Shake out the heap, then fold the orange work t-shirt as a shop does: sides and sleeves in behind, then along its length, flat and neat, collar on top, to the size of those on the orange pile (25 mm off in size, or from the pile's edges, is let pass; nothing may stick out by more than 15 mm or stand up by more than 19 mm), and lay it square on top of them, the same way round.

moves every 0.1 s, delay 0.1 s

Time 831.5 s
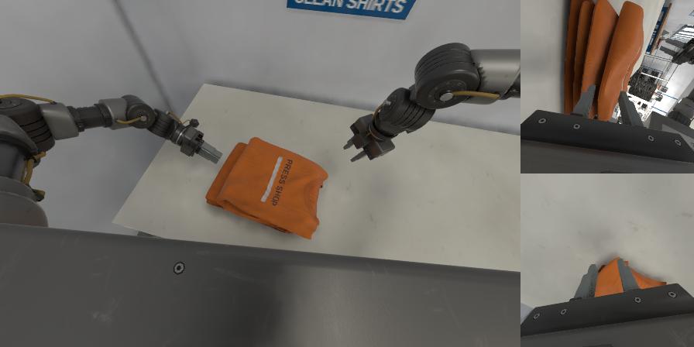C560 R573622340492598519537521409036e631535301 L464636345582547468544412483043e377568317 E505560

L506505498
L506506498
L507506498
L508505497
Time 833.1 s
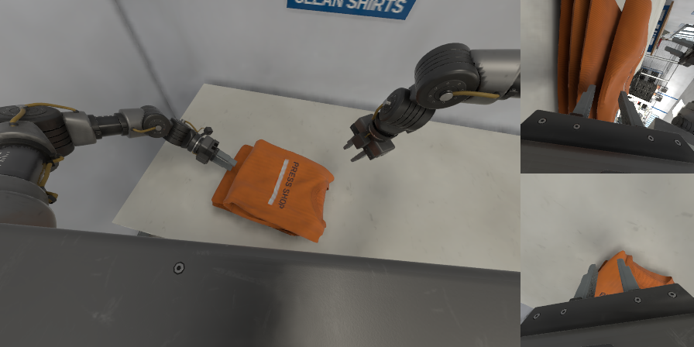C560 R573622340492598519537521409036e631535302 L477641340582547468544412482042e382574319 E505560

L506501497
L504501498
hold
L502501499
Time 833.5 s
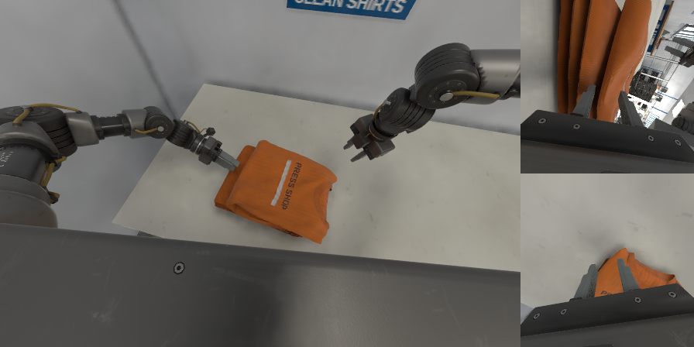C560 R573622340492598519537521409036e631535302 L479641339582547468544412483042e382575319 E505560

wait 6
L501502499
hold
L500503499
L499503499499500500500
L498503499
L496503500
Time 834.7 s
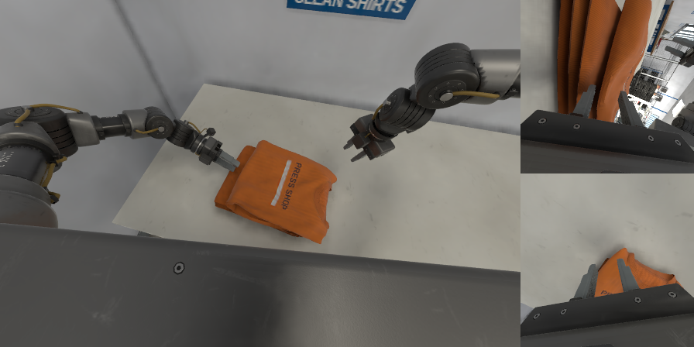C560 R573622340492598519537521409036e631535302 L479641339582547468543412483042e382575319 E505560

L495503500
L493503501
L492503502
L491502503
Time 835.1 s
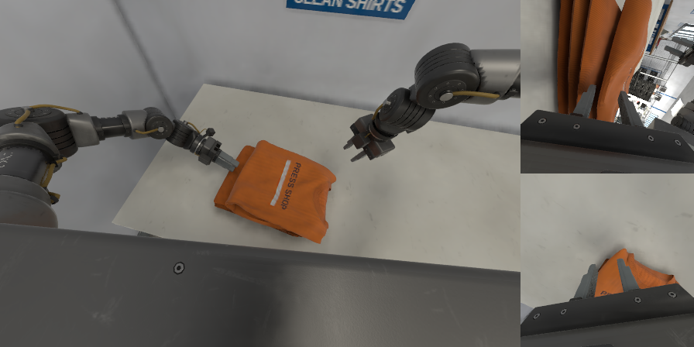C560 R573622340492598519537521410036e631535302 L478641340583546468543411483042e382575319 E505560

L492502503
L492502503
L494503503
L494503503
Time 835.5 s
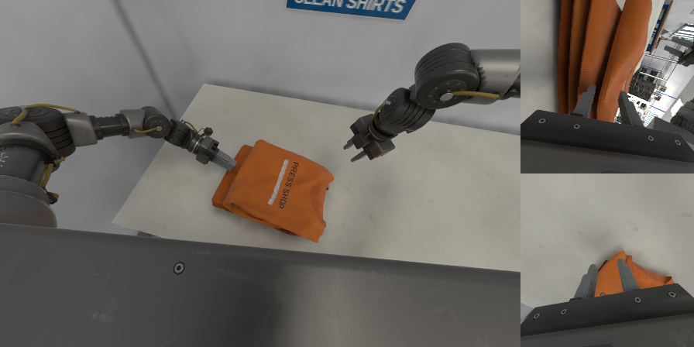C560 R573622340492598519537521410036e631535302 L476641340583546467543411483042e381574319 E505560

hold
hold
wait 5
L496502502
hold
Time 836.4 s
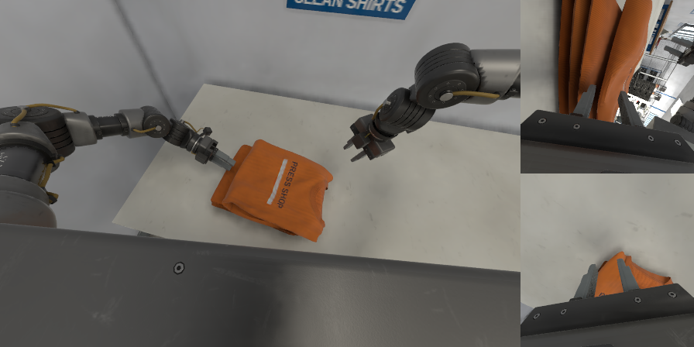C560 R573622340492598519537521410036e631535302 L475641341583546467543411483042e381574319 E505560

L494503503
L493503503
L492503504
L493503504501499502500
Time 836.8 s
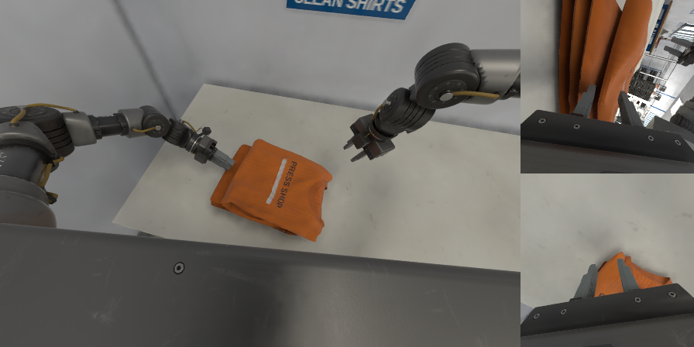C560 R573622340492598519537521410036e631535302 L474641341583546467543411483042e381574319 E505560

L493503504
L492502504
L492502504
L492503504
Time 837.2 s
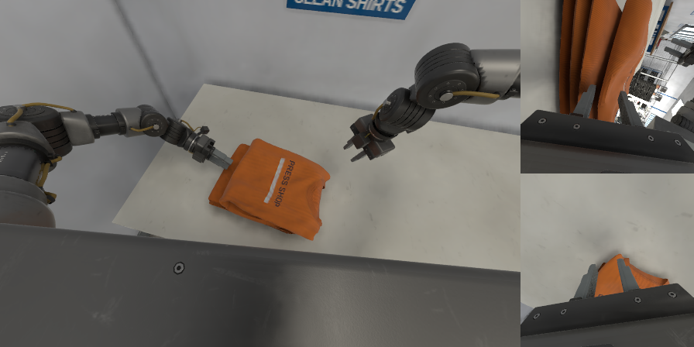C560 R573622340492598519537521410036e631535302 L472641342582547468543412483042e380573319 E505560

L492503504
L491503504
L493503504
L493503504
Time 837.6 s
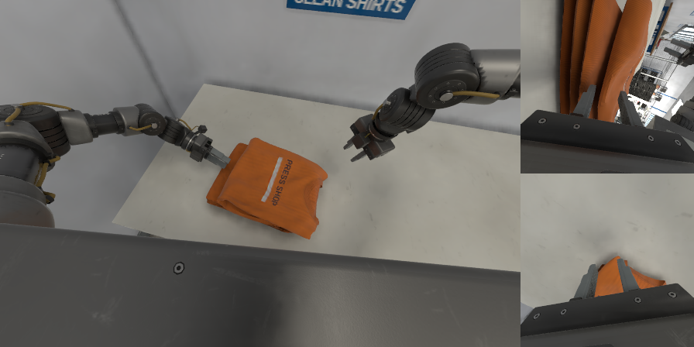C560 R573622340492598519537521410036e631535302 L470641343583546468543411483042e380573318 E505560

L494503503
hold
L496503502
hold
hold
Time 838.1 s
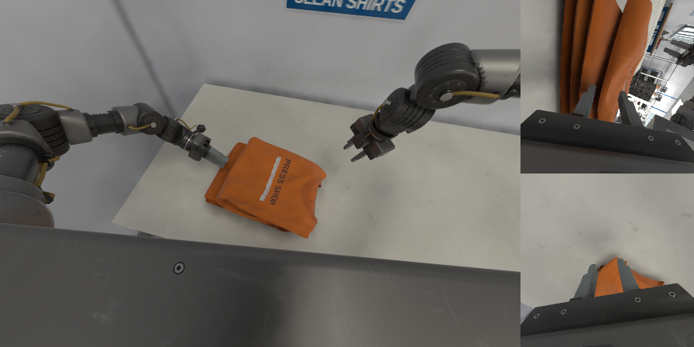C560 R573622340492598519537521410036e631535302 L469641344583546468543411483041e380573319 E505560

hold
L497503501
L498503501500499502500
L498502501
L499501501500500502500
hold
L499500501
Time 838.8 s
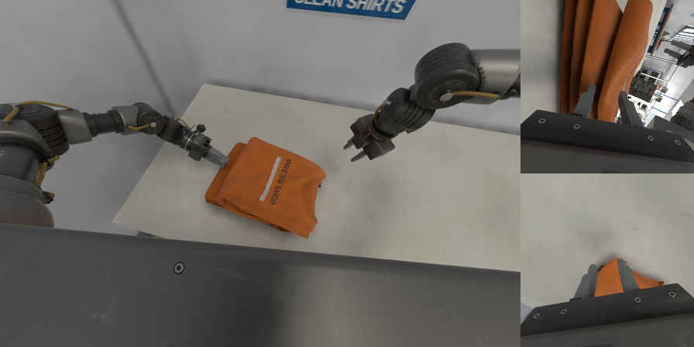C560 R573622340492598519537521410036e631535302 L469641344582547468544412483042e380572319 E505560

L499499501
L499498501
hold
L499499500
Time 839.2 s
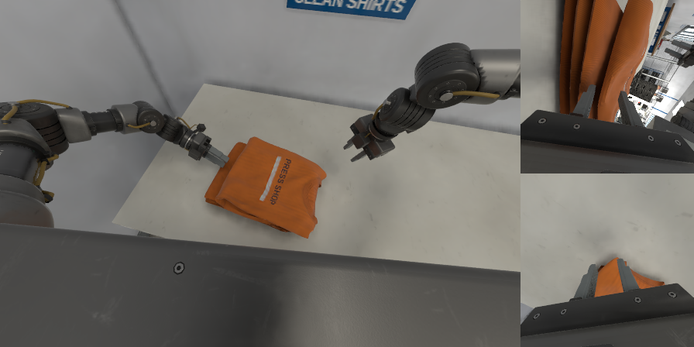C560 R573622340492598519537521409036e631535302 L469641344582548468545412483042e380572319 E505560

hold
hold
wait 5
L500498502
L500496504500500499500
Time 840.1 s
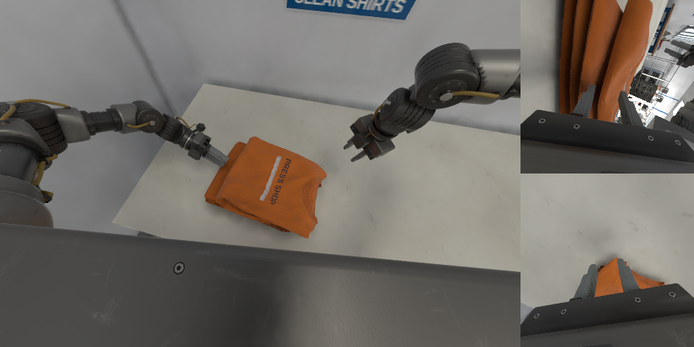C560 R573622340492598519537521409036e631535302 L469640344582548468545412483043e379571318 E505560

L501493507500500498500
L502492508499500498500
L503492510499500497500
L504494512499500496500
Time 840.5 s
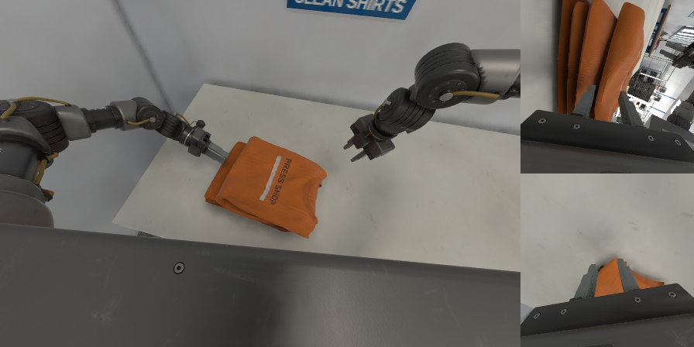C560 R573622340492598519537521409036e631535302 L469637347583545468542411484043e381571320 E505560

L506497514498500495500
L506498515498500495503
L507499515498500496500
L508499515499500496500
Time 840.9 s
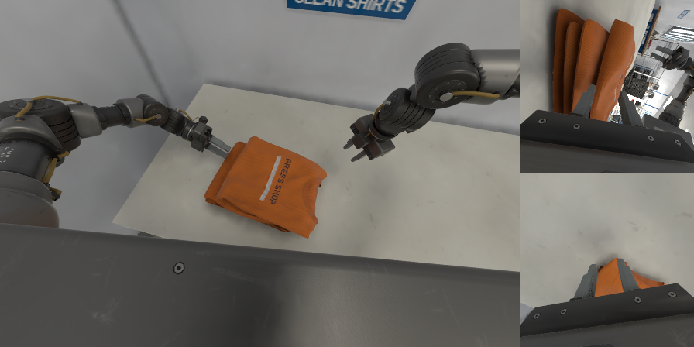C560 R573622340492598519537521409036e631535301 L472636353586539467536408486046e386573323 E505560

L510500514498500495500
L509500513498500495500
L510500510499500496500
L510501508499500497500
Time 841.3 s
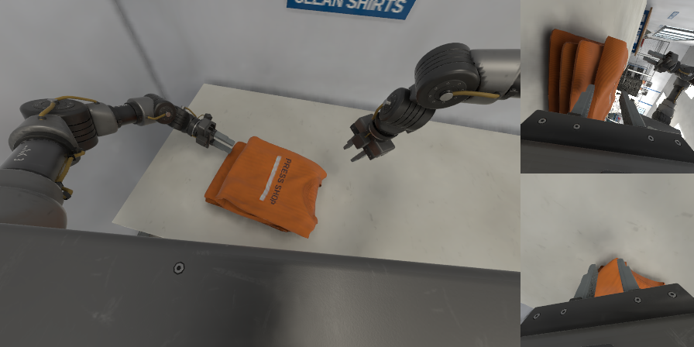C560 R573622340492598519537521409036e631535301 L476636359588533465530405488046e393576326 E505560

L511502505
L511503502
L510502500
L507502500
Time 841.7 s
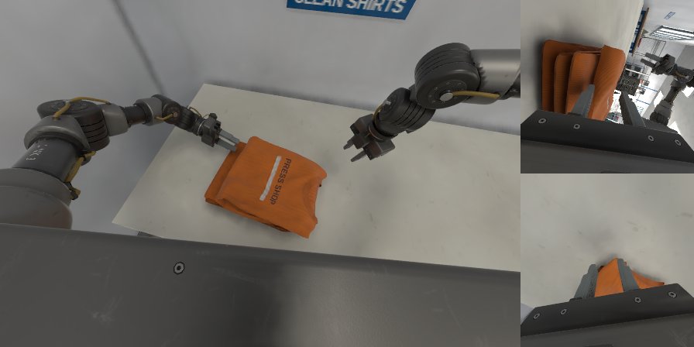C560 R573622340492598519537521409036e631535301 L480637360588531465529405489046e397578327 E505560

L503501500
L501501500
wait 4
L501500499
L502500499
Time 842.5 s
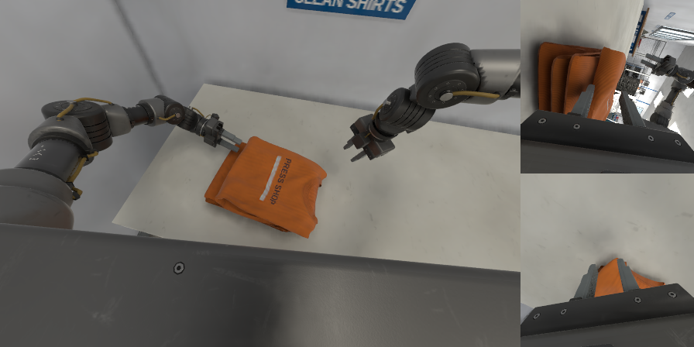C560 R573622340492598519537521409036e631535301 L481638360588531465529405489046e398578327 E505560

L503501498
L504501498
L505501498
L505500498
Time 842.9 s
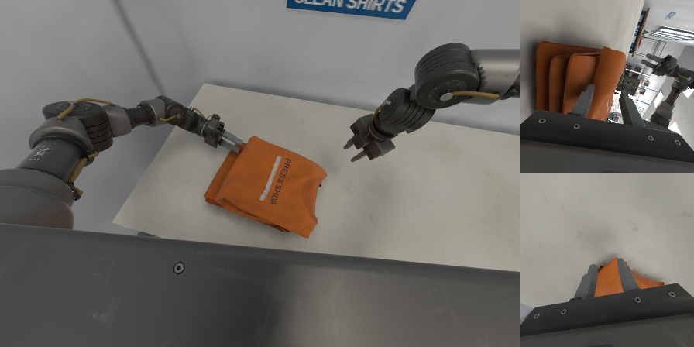C560 R573622340492598519537521409036e631535301 L482638360588531465529405489046e398579327 E505560

L505500497
L505500498
L505500498
L505500498
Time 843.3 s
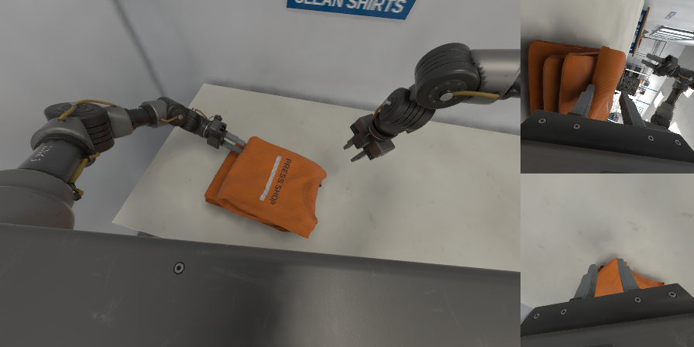C560 R573622340492598519537521409036e631535301 L484638359588531465529405489046e398579327 E505560

L505500498
L505500498
L505500498
L505500498
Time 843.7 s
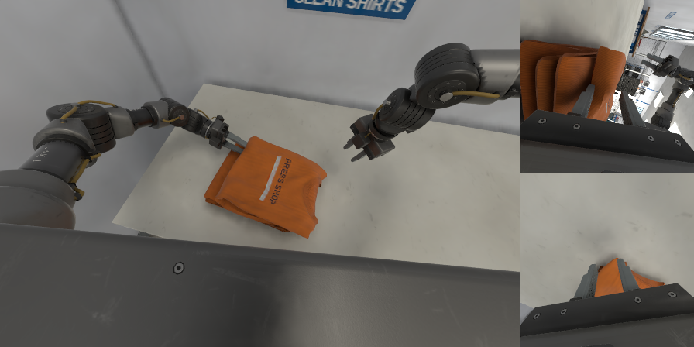C560 R573622340492598519537521409036e631535301 L486638358588531465529405489046e399580327 E505560

L505500498
L504500498
hold
L501500499
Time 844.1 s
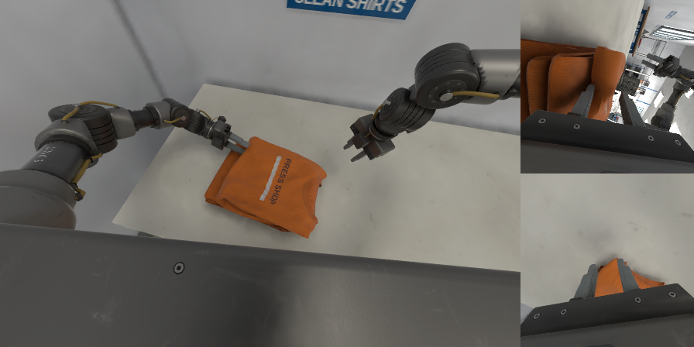C560 R573622340492598519537521409036e631535301 L488638357588531465529405489046e399580327 E505560

hold
hold
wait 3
L501500500501500500497
L502501500501500500493
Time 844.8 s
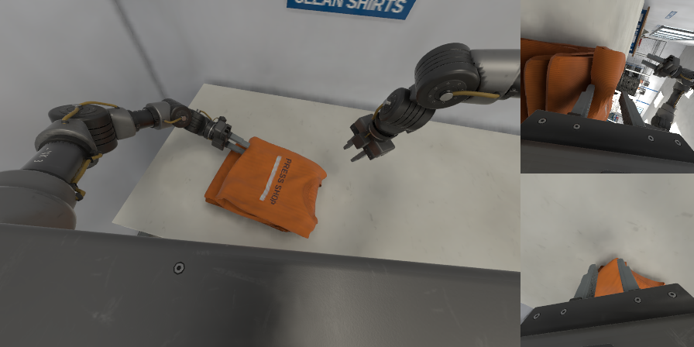C560 R573622340492598519537521409036e631535301 L489638357588531465529405489042e399580327 E505560

L502502499
L502502499500500500496
L501502499
L501502500500499500496
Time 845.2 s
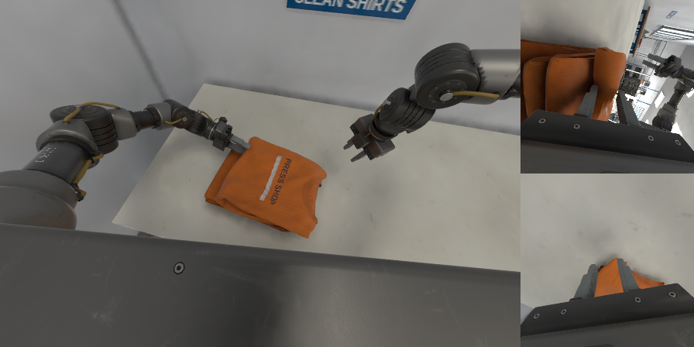C560 R573622340492598519537521409036e631535301 L489639357588531466529405488035e400581327 E505560

hold
L500501500500500499495
L500502500
L500503500500500500496
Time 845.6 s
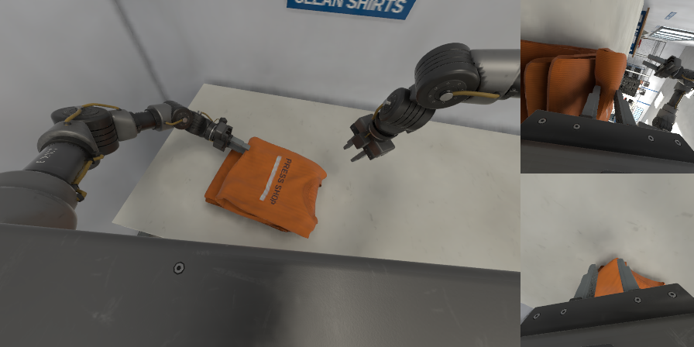C560 R573622340492598519537521409036e631535301 L489640357589531466528405488026e400582327 E505560

hold
L499501500500500500495
L499502500
L499502500500500500496
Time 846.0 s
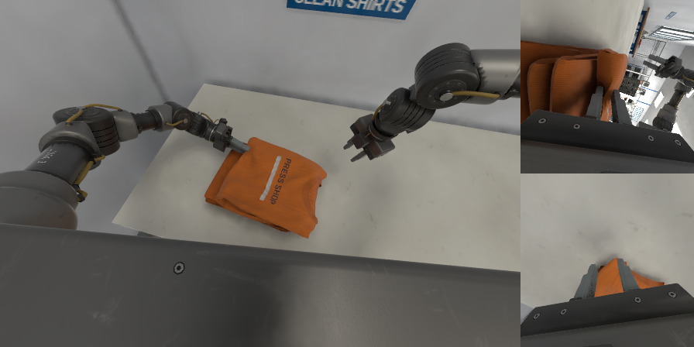C560 R573622340492598519537521409036e631535302 L489641357589531466528405488017e400582327 E505560

L500502500
L500502500500500500496
L499502500
L499502500500500500497
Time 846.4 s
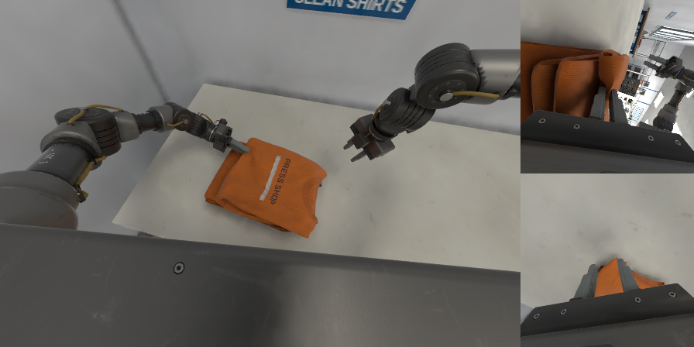C560 R573622340492598519537521409036e631535301 L489642357589531466528405488009e400582327 E505560

L499502500
L500502500
L499502500
L499502500
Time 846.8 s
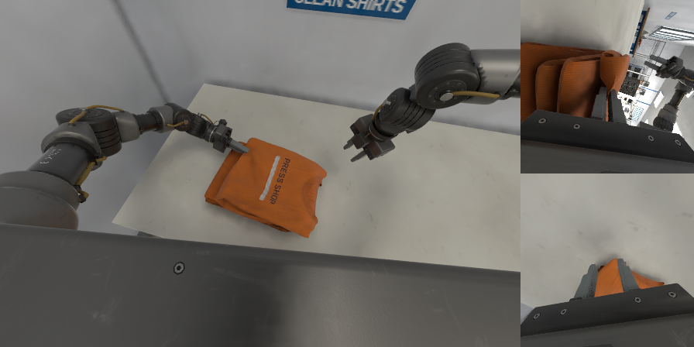C560 R573622340492598519537521409036e631535301 L489642357589531466528405488006e401583327 E505560

L499502500500500500490
hold
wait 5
L500499500
L499498501500500501500
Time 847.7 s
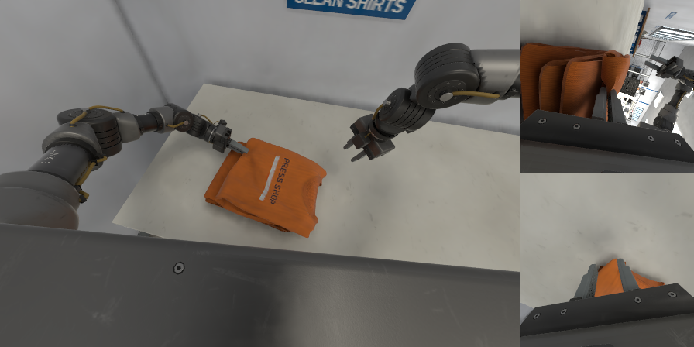C560 R573622340492598519537521409036e631535302 L488643357589531466528405488005e401583327 E505560

L499498501500501501500
L498497501
L497498501
L496498502
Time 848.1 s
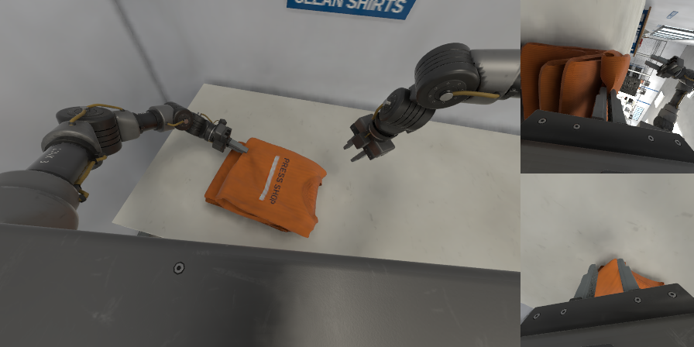C560 R573622340492598519537521409036e631535301 L488642358588531465529405488005e401581327 E505560

L495500502
L495500502
L495500502
L495499502
